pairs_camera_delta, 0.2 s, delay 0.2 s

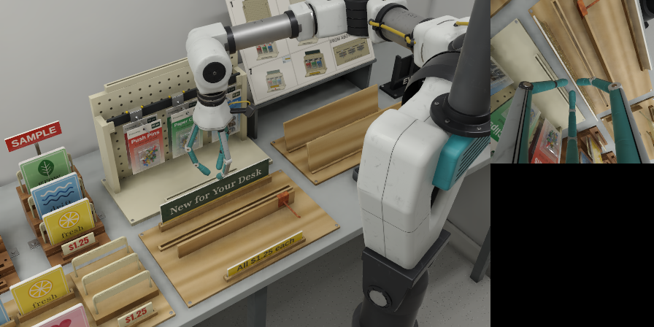R -70 16 1392, 0 75 67, -45 60 -67, 21, tips 0 -17 199, 14 8 199, -15 9 199. Base. Camera 1048, 0 -75 -66

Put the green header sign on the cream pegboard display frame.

position x=+1 y=+8 z=+7 grip=-1 thumb thumb_x=+0 thumb_y=+0 thumb_z=+0 index index_x=+0 index_y=+0 index_z=+0 middle middle_x=+0 middle_y=+0 middle_z=+0 | base forward=+0 left=+0 turn_left=+0.0
